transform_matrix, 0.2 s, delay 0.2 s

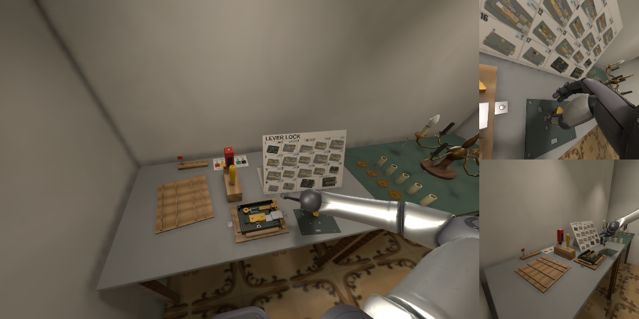R 442 -348 903, 0 0 -100, 68 -74 0, 33, tips 12 17 105, 20 61 106, 5 63 106, -8 34 55. Base. Camera 132 -17 1512, 72 -13 -68, -17 -98 0
matrix: 0.737 0.676 -0.001 0.442 0.676 -0.737 0.000 -0.348 0.000 -0.001 -1.000 0.903; gripper: 0.033; thumb: 0.012 0.017 0.105; index: 0.020 0.061 0.106; middle: 0.005 0.063 0.106; ring: -0.008 0.034 0.055
base: 0.000 0.000 0.000

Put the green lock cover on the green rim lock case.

matrix: 0.781 0.625 -0.001 0.426 0.625 -0.781 0.004 -0.414 0.002 -0.004 -1.000 0.871; gripper: 0.040; thumb: 0.012 0.013 0.105; index: 0.020 0.066 0.105; middle: 0.005 0.066 0.106
